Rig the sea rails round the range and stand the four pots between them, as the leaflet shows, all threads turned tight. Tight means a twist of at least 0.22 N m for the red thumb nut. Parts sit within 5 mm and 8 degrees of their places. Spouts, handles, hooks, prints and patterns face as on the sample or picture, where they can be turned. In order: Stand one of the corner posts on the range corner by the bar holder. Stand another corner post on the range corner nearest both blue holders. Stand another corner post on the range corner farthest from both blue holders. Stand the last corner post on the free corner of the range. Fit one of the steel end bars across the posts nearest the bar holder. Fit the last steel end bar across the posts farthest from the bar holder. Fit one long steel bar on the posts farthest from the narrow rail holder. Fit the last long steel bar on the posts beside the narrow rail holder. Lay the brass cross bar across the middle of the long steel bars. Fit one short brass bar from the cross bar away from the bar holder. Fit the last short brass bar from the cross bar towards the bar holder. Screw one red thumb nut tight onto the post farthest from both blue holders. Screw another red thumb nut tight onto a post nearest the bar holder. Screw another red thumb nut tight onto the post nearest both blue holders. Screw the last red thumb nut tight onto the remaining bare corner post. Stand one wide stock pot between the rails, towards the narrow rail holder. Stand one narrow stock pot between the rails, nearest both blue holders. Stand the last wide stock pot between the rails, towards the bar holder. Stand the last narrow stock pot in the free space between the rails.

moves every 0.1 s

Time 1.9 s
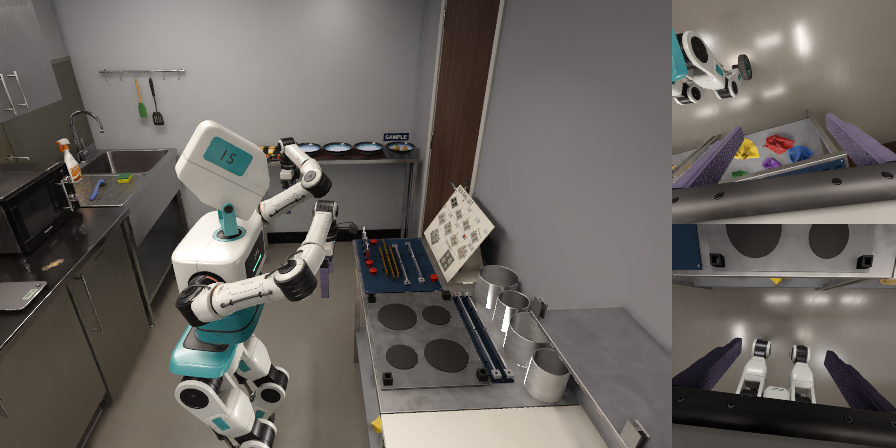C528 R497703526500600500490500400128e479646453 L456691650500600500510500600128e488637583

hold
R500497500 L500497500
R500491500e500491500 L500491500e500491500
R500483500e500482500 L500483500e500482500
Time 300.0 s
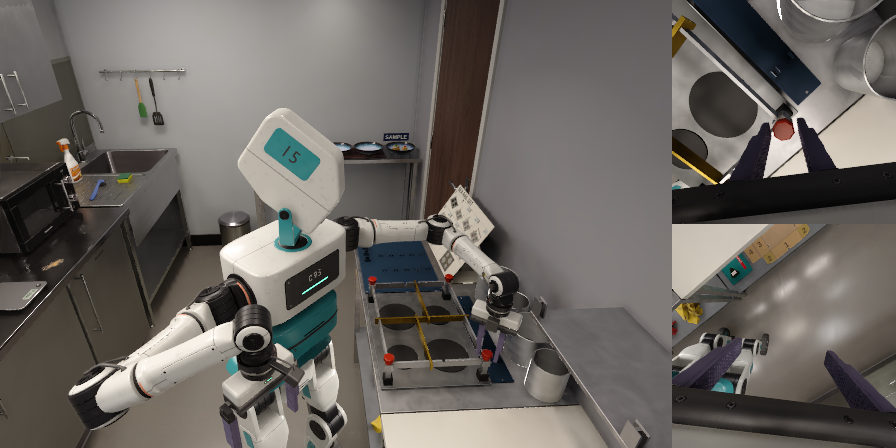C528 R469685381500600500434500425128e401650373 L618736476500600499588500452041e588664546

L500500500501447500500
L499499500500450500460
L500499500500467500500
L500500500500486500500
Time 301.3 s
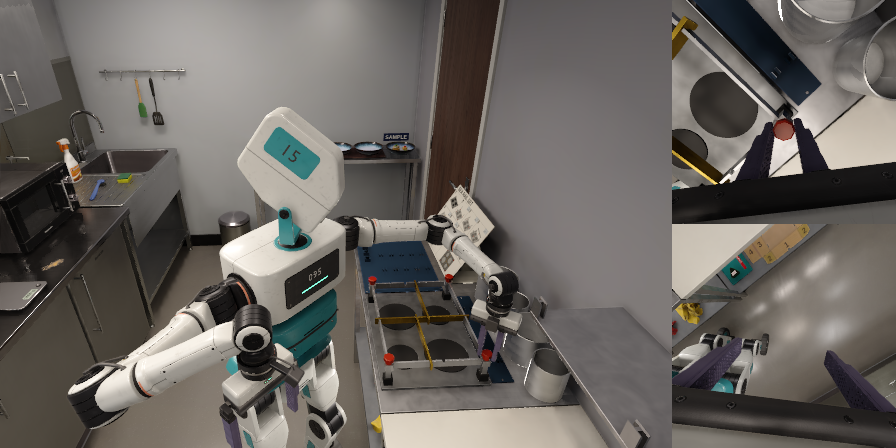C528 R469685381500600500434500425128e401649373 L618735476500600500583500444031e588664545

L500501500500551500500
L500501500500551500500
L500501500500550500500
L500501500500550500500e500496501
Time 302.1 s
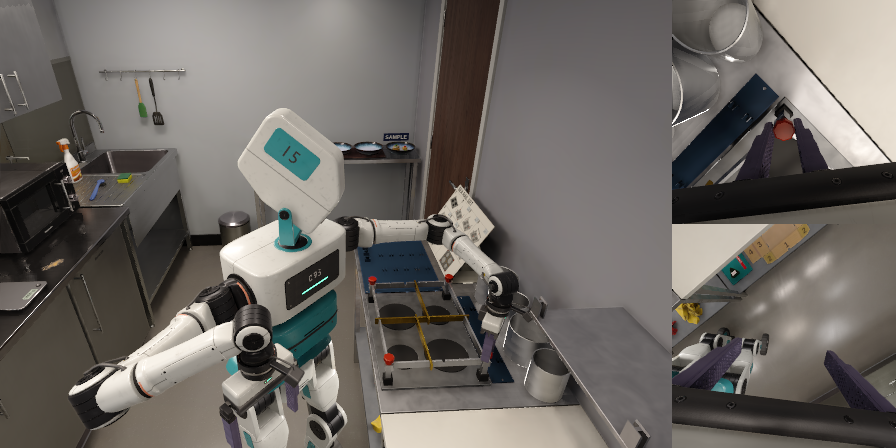C528 R469685381500600500434500425128e401650373 L618735476500600500437500422031e588663545

L500501500500550500500
L500501500500551500500
L500501500500551500500
L500501500499550500500
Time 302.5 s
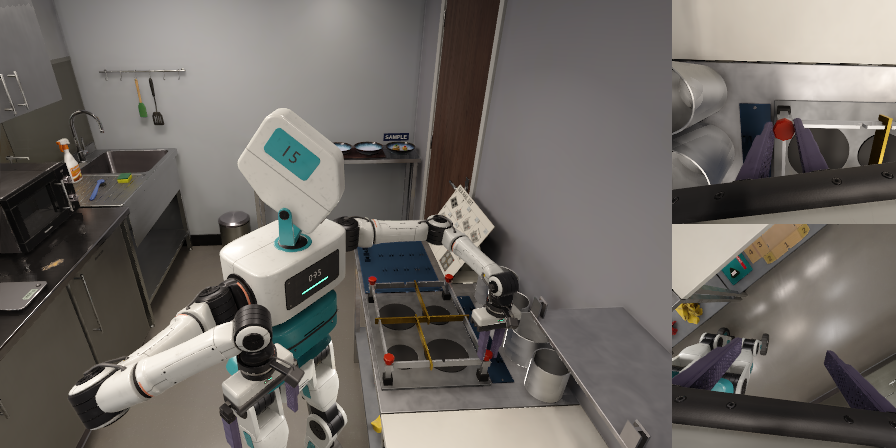C528 R469685381500600500434500425128e401650373 L618735476500600500401500489031e588664545

L500501500499550500500
L500501500500551500500e500498500
L500501500500551500500
L500501500500551500500
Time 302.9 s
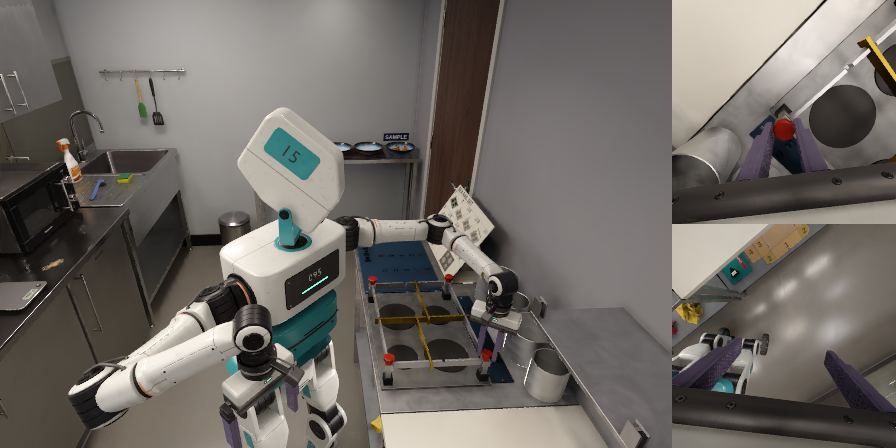C528 R469685381500600500434500425128e401649373 L618735476500600500416500554031e588663546

L500501500500551500500
L500501500500550500500
L500501500500550501500
L500501500500551501500e500496500
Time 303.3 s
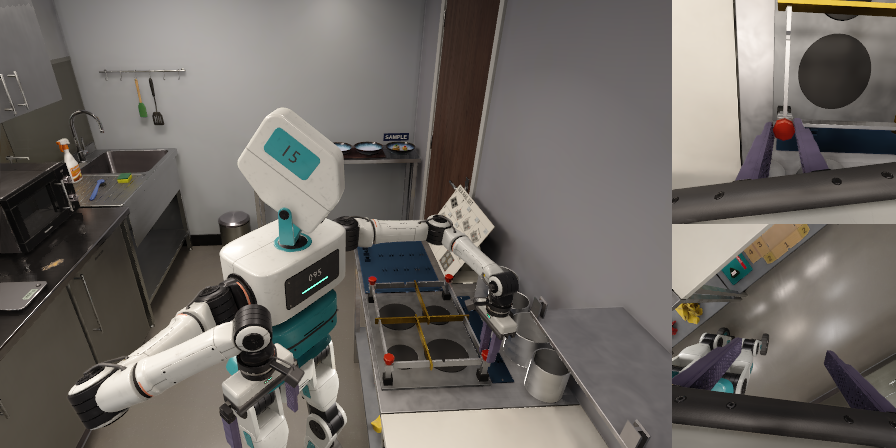C528 R469685381500600500434500425128e401649373 L618735476500600500487500599031e588664545

L500501500500551500500
L500501500500551500500
L500501500499551500500
L500501500499551500500
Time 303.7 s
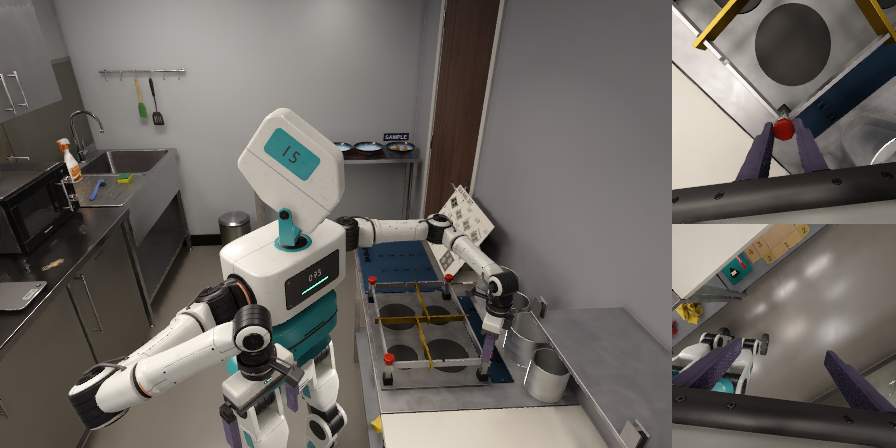C528 R469685381500600500433500425128e401650373 L618735476500600500560500580031e588663545

L500501500500547500510
L500501500500529500500
L500501500500505500500
L500501500500479500500
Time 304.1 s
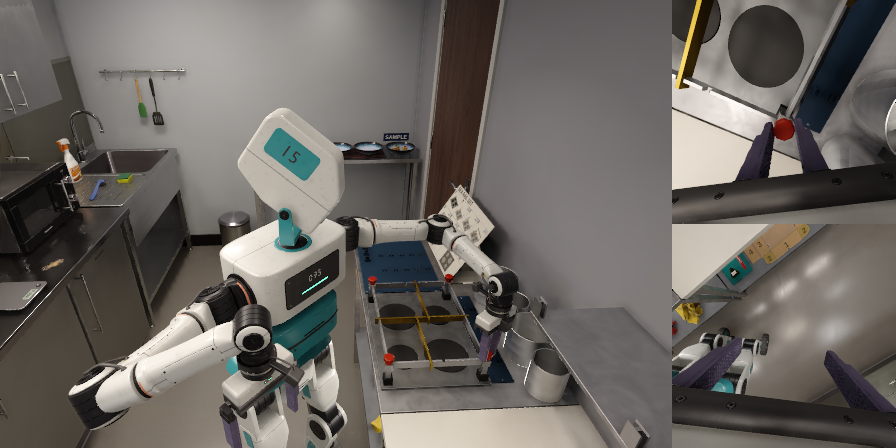C528 R469685381500600500434500425128e401650373 L618736476500600500578500562039e588663545

L500501500500458501500
L500499499500449500500
L500499500500447500500e500497501
L500500500500447500500
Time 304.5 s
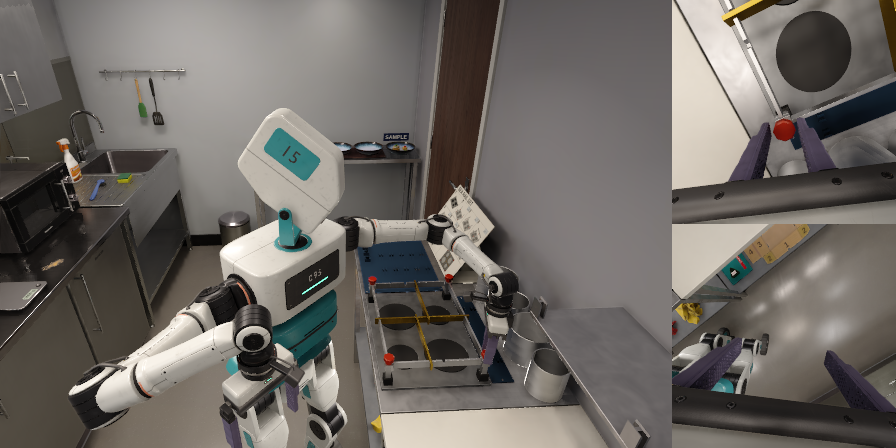C528 R469685381500600500434500425128e401650373 L618736476500600500512500599041e588663545

L501500500500447500500
L500500500500448500500
L500500500500448500500
L500500500500447500500
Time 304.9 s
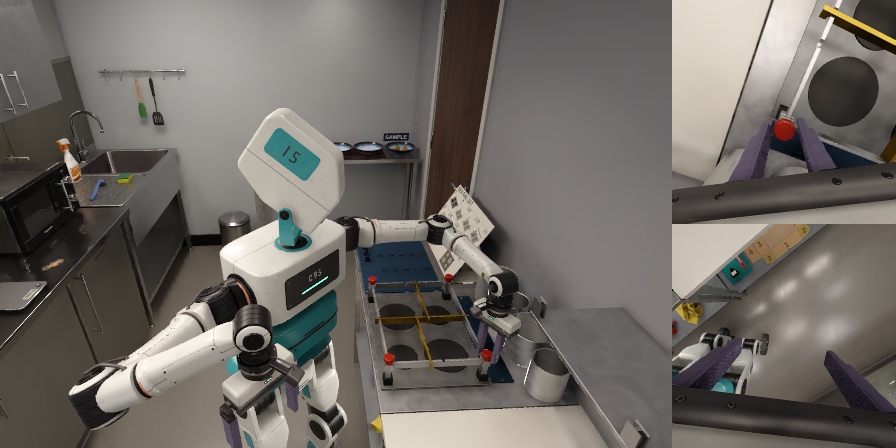C528 R469685381500600500434500425128e401650373 L618736476500600500437500577041e588664545

L500500500500447501500
L500500500500447501500e500499500
L500500500500447500500
L500500499500447500500
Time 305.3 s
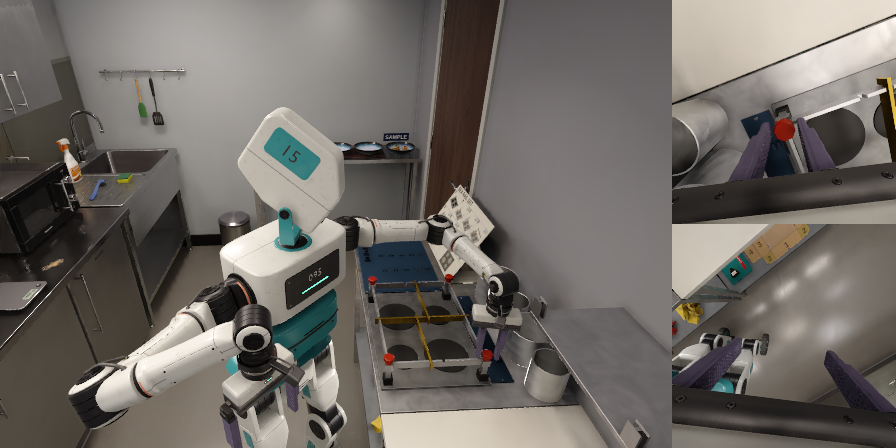C528 R469685381500600500434500425128e401649373 L618736476499600500401499517041e588664545

L500500500500448500500
L500500500501448500500
L500500500501447500500e500497500
L500500500500447500500
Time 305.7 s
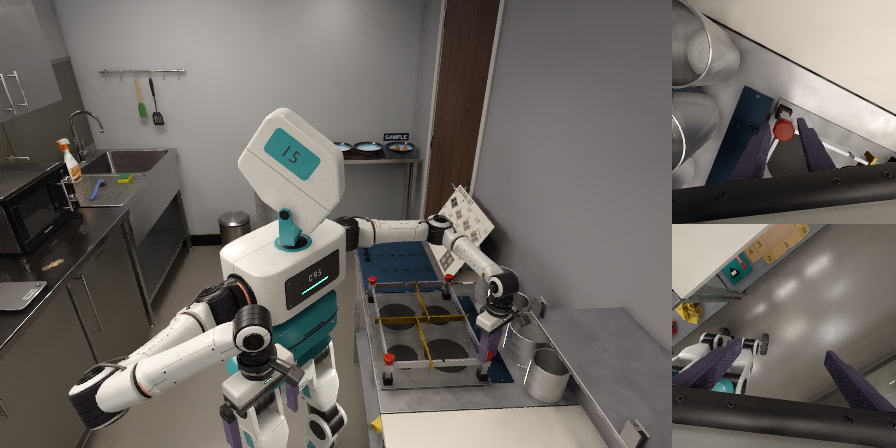C528 R469686381500600500434500425128e401650373 L618736476499600500426499433041e588664545

L500499500500447500500
L500500500500447500500
L500501500500447500500
L500500500500447500500
